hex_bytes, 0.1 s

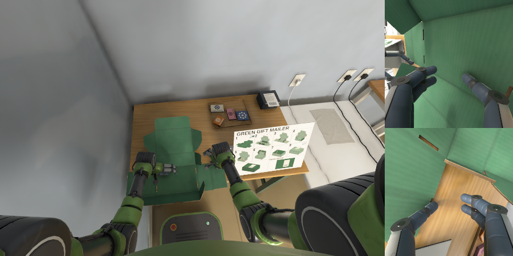R 101 992 382, -31 85 44, -50 -53 68, 43, tips 0 -29 145, 12 31 147, -12 31 147. L -122 983 296, 64 77 6, -77 64 -8, 48, tips 0 34 146, 12 -31 147, -12 -31 147. Base. Camera 1023, 0 86 51, 100 0 0

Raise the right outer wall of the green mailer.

80785E7AF7FF82C7B77D6800800800800800800800800800800800800800800800894800800800800800800800800800800800800
